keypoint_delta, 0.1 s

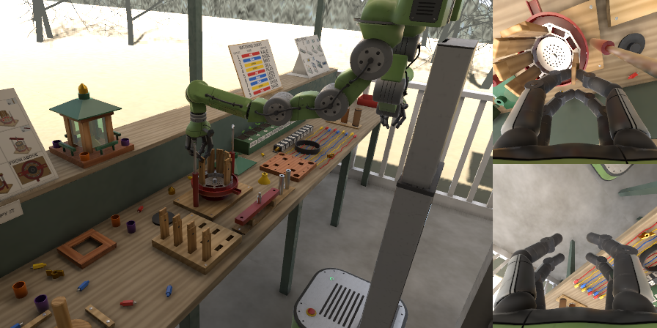R 770 584 1700, 0 100 0, -98 0 -18, 35, tips 18 -26 147, 18 26 147, -18 26 147, -18 -26 147. L -156 584 1234, 1 100 2, -78 2 -63, 2, tips 18 7 147, 18 -11 147, -18 -5 146, -18 6 145. Base. Camera 785, 2 44 90, 100 -5 0

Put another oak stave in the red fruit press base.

R500500500504500501495500500t500499500i500500500m500500500r500499500 L500507500503500503496500497t500494498i500509497m500505497r500495497 B500500500
